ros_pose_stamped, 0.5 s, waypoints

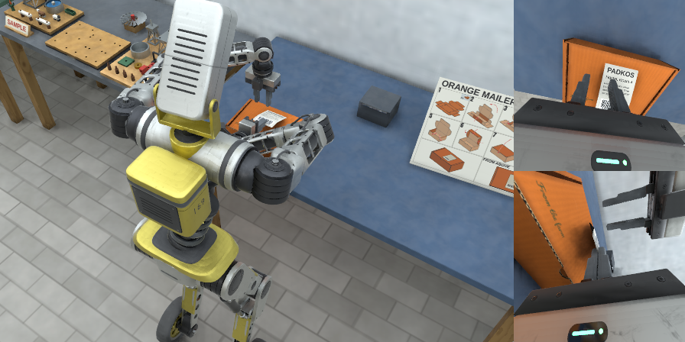R 443 33 116, 98 -1 -21, 21 0 98, 0. L 524 79 136, 0 0 -100, -1 -100 0, 34. Base. Camera -628 -593 1285, 56 34 -75, 51 -86 -1
right_pose: {position: {x: 0.4431, y: 0.0333, z: 0.1165}, orientation: {x: 0.550, y: 0.548, z: 0.442, w: 0.449}}
right_gripper: {position: 0.0000}
left_pose: {position: {x: 0.5237, y: 0.0793, z: 0.1356}, orientation: {x: -1.000, y: 0.005, z: 0.001, w: 0.000}}
left_gripper: {position: 0.0340}
base: {forward: 0.0000, left: 0.0000, turn_left: 0.000}

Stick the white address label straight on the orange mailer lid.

right_pose: {position: {x: 0.4373, y: 0.0335, z: 0.0947}, orientation: {x: 0.550, y: 0.548, z: 0.442, w: 0.448}}
left_pose: {position: {x: 0.5299, y: 0.0340, z: 0.1000}, orientation: {x: -1.000, y: 0.005, z: -0.001, w: 0.000}}
